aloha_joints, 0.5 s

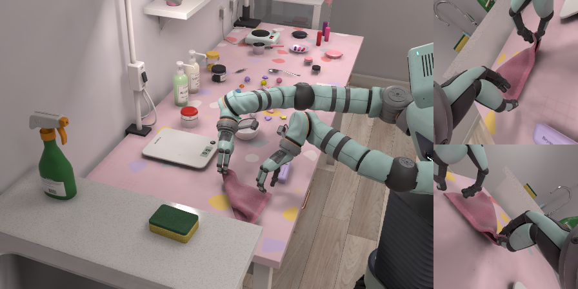R joints 105 62 -54 54 136 -68 -26, 801 -232 44, 19 24 -95, 59 75 31, 0, tips 14 33 104, 17 46 105, 3 43 104. L joints 127 8 -66 47 81 -111 115, 712 -129 33, 10 3 -99, -96 -27 -10, 28, tips 13 -19 104, 18 -59 105, 4 -60 105. Torso joints 16. Camera 1295 818 917, -34 -76 -56, -92 40 1
[2.219, 0.132, -1.156, 0.826, 1.411, -1.940, 2.010, 0.35, 0.013, -0.019, 0.104, 0.018, -0.059, 0.105, 0.004, -0.060, 0.105, 1.827, 1.077, -0.943, 0.936, 2.365, -1.191, -0.452, 0.00, 0.014, 0.033, 0.104, 0.017, 0.046, 0.105, 0.003, 0.043, 0.104, 0.016]

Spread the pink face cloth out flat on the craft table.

[2.140, 0.205, -1.174, 1.004, 1.318, -1.841, 2.104, 0.35, 0.012, -0.018, 0.104, 0.018, -0.059, 0.105, 0.004, -0.059, 0.105, 1.827, 1.076, -0.942, 0.933, 2.366, -1.193, -0.454, 0.00, 0.014, 0.046, 0.098, 0.017, 0.037, 0.101, 0.004, 0.040, 0.102, 0.016]
